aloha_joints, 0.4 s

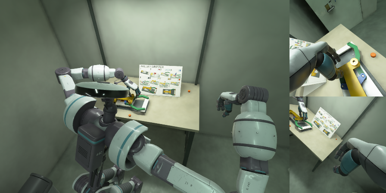R joints 126 93 -65 111 111 -84 -13, 529 -500 384, 0 0 -100, 81 59 0, 28, tips 22 33 153, 34 82 155, 9 82 154. L joints 128 73 -106 121 106 -49 -29, 591 246 102, 0 1 -100, -35 94 1, 35, tips 25 -29 153, 33 -85 154, 9 -83 154. Torso joints 423. Base. Camera -208 -526 1075, 58 46 -67, 58 -81 -6
[2.232, 1.275, -1.849, 2.108, 1.851, -0.861, -0.513, 0.29, 0.025, -0.029, 0.153, 0.033, -0.085, 0.154, 0.009, -0.083, 0.154, 2.199, 1.622, -1.141, 1.939, 1.943, -1.463, -0.220, 0.24, 0.022, 0.033, 0.153, 0.034, 0.082, 0.155, 0.009, 0.082, 0.154, 0.423, 0.000, 0.000, 0.000]

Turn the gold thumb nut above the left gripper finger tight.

[2.213, 1.246, -1.829, 2.034, 1.888, -0.871, -0.569, 0.20, 0.019, -0.032, 0.153, 0.034, -0.084, 0.154, 0.009, -0.084, 0.154, 2.197, 1.621, -1.144, 1.934, 1.944, -1.461, -0.225, 0.24, 0.022, 0.033, 0.153, 0.034, 0.082, 0.155, 0.009, 0.082, 0.154, 0.423, 0.000, 0.000, 0.000]
